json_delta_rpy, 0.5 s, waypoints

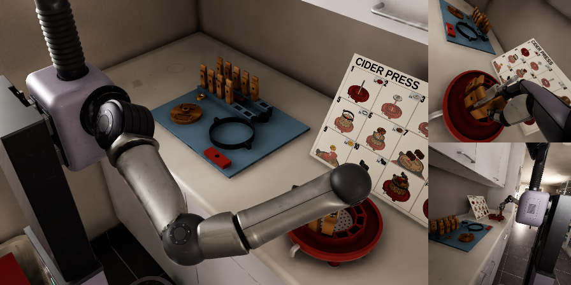R 339 -503 140, -2 8 -100, 86 50 2, 10, tips 13 27 104, 20 49 105, 5 49 106, -8 36 47. Base. Camera -236 -894 868, 46 63 -63, 78 -63 -7

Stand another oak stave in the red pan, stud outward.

{"arm": {"position": {"x": 0.9, "y": -0.3, "z": -4.0}, "rotation": {"roll": -0.1, "pitch": 0.0, "yaw": 0.0}, "grip": 0.00, "thumb": {"thumb_x": 0.0, "thumb_y": 11.0, "thumb_z": -3.0}, "index": {"index_x": -0.8, "index_y": -5.3, "index_z": -1.7}, "middle": {"middle_x": -1.0, "middle_y": -7.0, "middle_z": -3.0}, "ring": {"ring_x": 0.0, "ring_y": -0.4, "ring_z": 0.3}}, "base": {"forward": 0.1, "left": 0.1, "turn_left": 0.0}}
